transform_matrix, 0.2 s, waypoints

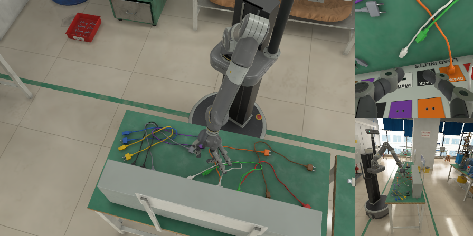R 577 203 964, 38 6 -92, -13 99 1, 33, tips 0 -30 176, 30 125 157, 0 27 178, -30 125 157. Base. Camera 1091 554 2471, -35 -35 -87, -64 77 -5
matrix: -0.918 -0.126 0.375 0.577 -0.112 0.992 0.059 0.203 -0.380 0.012 -0.925 0.964; gripper: 0.033; thumb: 0.000 -0.030 0.176; index: 0.030 0.125 0.157; middle: 0.000 0.027 0.178; ring: -0.030 0.125 0.157
base: 0.000 0.000 0.000

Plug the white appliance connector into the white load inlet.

matrix: -0.928 -0.022 0.372 0.581 -0.018 1.000 0.014 0.167 -0.372 0.006 -0.928 0.934; thumb: 0.000 -0.029 0.176
